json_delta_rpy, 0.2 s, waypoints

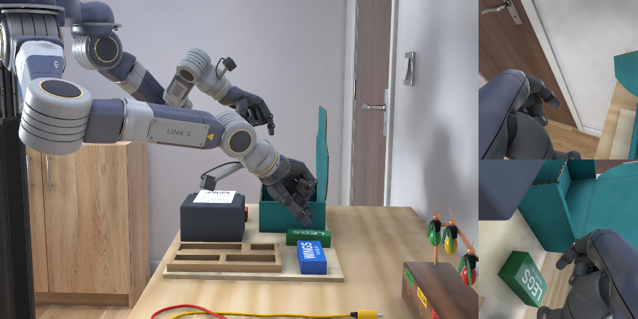R 602 -198 65, 63 -11 -77, 16 99 -1, 33, tips 15 13 124, 15 80 125, 6 43 75, -10 40 66, -21 39 60. L 503 166 182, 33 -16 -93, -74 -65 -15, 40, tips 15 -9 125, 15 -84 125, 6 -44 75, -10 -40 66, -22 -39 60. Base. Camera 524 -1268 347, -5 99 -16, 100 5 0

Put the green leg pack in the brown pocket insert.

{"right": {"position": {"x": -0.1, "y": -0.4, "z": -4.2}, "rotation": {"roll": 0.0, "pitch": 0.0, "yaw": 0.2}, "grip": 0.32, "thumb": {"thumb_x": 0.0, "thumb_y": 3.0, "thumb_z": 0.0}, "index": {"index_x": 0.0, "index_y": -2.4, "index_z": 0.0}, "middle": {"middle_x": 0.0, "middle_y": 0.5, "middle_z": -0.2}, "ring": {"ring_x": -0.3, "ring_y": 0.1, "ring_z": 0.4}, "little": {"little_x": -0.4, "little_y": 0.1, "little_z": 0.1}}, "left": {"position": {"x": 0.1, "y": 0.0, "z": 0.0}, "thumb": {"thumb_x": 0.0, "thumb_y": -0.5, "thumb_z": -0.6}, "index": {"index_x": 0.2, "index_y": 0.1, "index_z": 0.0}, "middle": {"middle_x": 0.5, "middle_y": 0.2, "middle_z": -0.4}, "little": {"little_x": 0.3, "little_y": -0.1, "little_z": -0.4}}, "base": {"forward": 0.0, "left": -0.1, "turn_left": 0.0}}
